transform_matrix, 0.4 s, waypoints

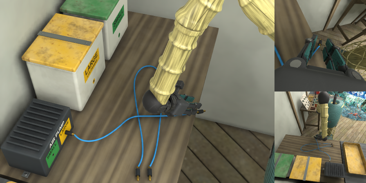R 504 -177 862, -38 -68 -63, -87 49 1, 30. Base. Camera 302 726 1933, 29 -61 -74, -90 -43 0
matrix: -0.299 -0.874 -0.384 0.504 -0.550 0.487 -0.679 -0.177 0.780 0.008 -0.626 0.862; gripper: 0.030
base: 0.000 0.000 0.000

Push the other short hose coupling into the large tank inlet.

matrix: -0.272 -0.877 -0.397 0.503 -0.514 0.481 -0.710 -0.187 0.813 0.011 -0.582 0.833
